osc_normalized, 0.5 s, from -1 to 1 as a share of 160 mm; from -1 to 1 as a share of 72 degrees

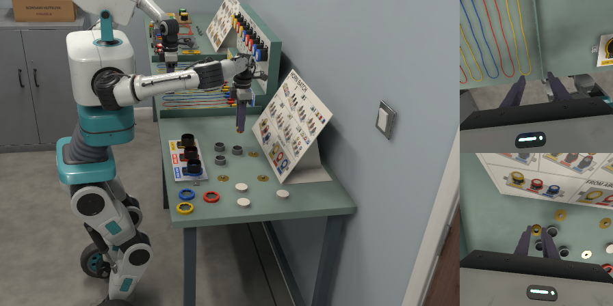R 531 -124 85, 1 0 -100, -14 -99 0, 26. L 330 195 131, 0 0 -100, -13 -99 0, 60. Base. Camera -80 -1683 937, 30 81 -50, 95 -32 5

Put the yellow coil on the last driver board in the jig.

[-0.726, 0.097, 0.019, 0.000, 0.000, 0.000, 1.00, 0.000, 0.000, 0.000, 0.000, 0.000, 0.000, 0.06, 0.000, 0.000, 0.000]
